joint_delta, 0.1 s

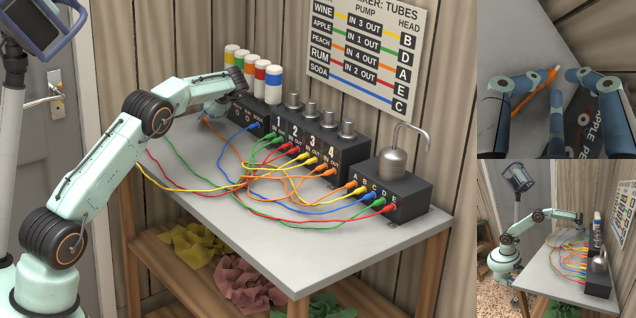R joints -17 37 51 43 65 -20, 642 362 40, 9 73 -68, 91 22 36, 26, tips 0 -21 147, 18 10 147, -18 11 146. Torso joints 25. Base. Camera -454 -1343 975, 51 71 -48, 82 -58 1

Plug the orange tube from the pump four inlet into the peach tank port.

R495509500502490498499t500500500i500500500m500500500 B500500500
